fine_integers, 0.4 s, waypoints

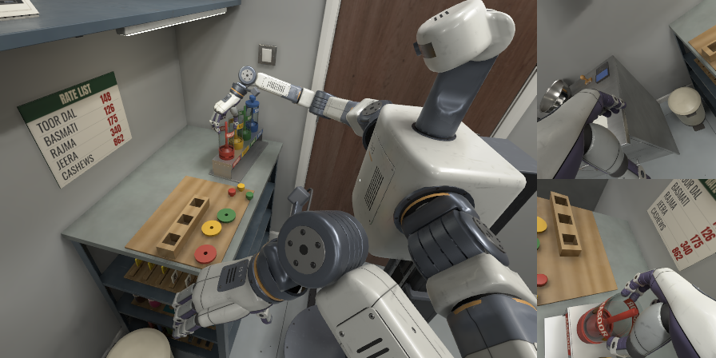R 574 -480 1078, -1 0 -100, 81 59 -1, 60, tips 15 9 125, 24 83 126, 6 84 125, -10 40 63, -21 39 57. L 399 310 1185, 0 0 -100, -100 0 0, 96, tips 15 12 123, 21 -106 124, 4 -106 125, -13 -107 122, -28 -104 102. Base. Camera 350 499 1589, 2 -79 -61, -99 -9 7
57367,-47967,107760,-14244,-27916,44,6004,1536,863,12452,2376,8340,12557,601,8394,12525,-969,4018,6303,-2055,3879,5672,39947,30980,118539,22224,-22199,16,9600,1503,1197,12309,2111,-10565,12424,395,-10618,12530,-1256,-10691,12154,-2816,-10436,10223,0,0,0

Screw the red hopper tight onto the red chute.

57353,-47894,107689,-24060,-20180,-41,4531,1612,2544,12254,2273,7312,12445,599,7367,12312,-962,4018,5819,-2050,3961,5285,39993,31011,118496,22225,-22202,10,9600,1502,1195,12310,2112,-10563,12425,395,-10616,12531,-1257,-10692,12153,-2817,-10435,10223,-10,-6,-2
